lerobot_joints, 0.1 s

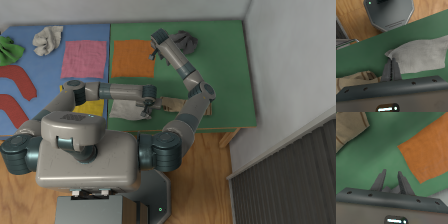R joints 48 26 -48 82 42 -99 -99, 687 -250 922, 10 -10 -99, 71 71 0, 43. L joints 53 -5 -94 85 52 -91 -97, 418 -154 834, 1 7 -100, 17 98 7, 3. Torso joints 875. Base. Camera -133 -239 2357, 34 -1 -94, -2 -100 1
{"right_j1.pos": 47.8, "right_j2.pos": 26.4, "right_j3.pos": -48.4, "right_j4.pos": 81.8, "right_j5.pos": 41.8, "right_j6.pos": -99.0, "right_j7.pos": -98.9, "right_grip.pos": 33, "left_j1.pos": 52.5, "left_j2.pos": -5.3, "left_j3.pos": -94.4, "left_j4.pos": 85.5, "left_j5.pos": 52.2, "left_j6.pos": -90.8, "left_j7.pos": -96.6, "left_grip.pos": 3, "t1.pos": 875.3, "forward.pos": 0.0, "left.pos": 0.0, "turn_left.pos": 0.0}

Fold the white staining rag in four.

{"right_j1.pos": 47.8, "right_j2.pos": 26.4, "right_j3.pos": -48.4, "right_j4.pos": 81.8, "right_j5.pos": 41.9, "right_j6.pos": -99.0, "right_j7.pos": -99.0, "right_grip.pos": 33, "left_j1.pos": 52.4, "left_j2.pos": -5.5, "left_j3.pos": -95.1, "left_j4.pos": 85.2, "left_j5.pos": 51.7, "left_j6.pos": -91.2, "left_j7.pos": -96.2, "left_grip.pos": 2, "t1.pos": 874.9, "forward.pos": 0.0, "left.pos": 0.1, "turn_left.pos": 0.0}
